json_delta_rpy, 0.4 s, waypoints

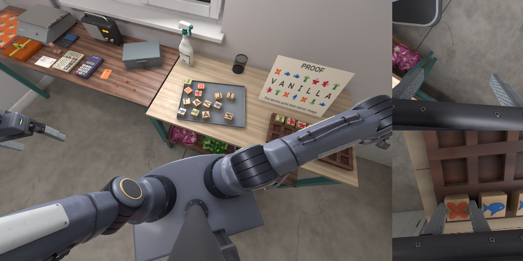R 83 -810 39, 0 0 -100, 59 81 0, 36. L 289 411 295, 0 0 -100, 0 100 0, 110. Base. Head -14 66. Camera 28 -16 709, 40 -10 -91, -25 -97 0

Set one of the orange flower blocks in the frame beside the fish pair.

{"right": {"position": {"x": 0.3, "y": 0.6, "z": -0.8}, "rotation": {"roll": 0.0, "pitch": -0.1, "yaw": 0.0}, "grip": 0.46}, "left": {"position": {"x": -0.1, "y": -0.1, "z": 0.0}, "rotation": {"roll": -0.1, "pitch": 0.0, "yaw": 0.0}}}
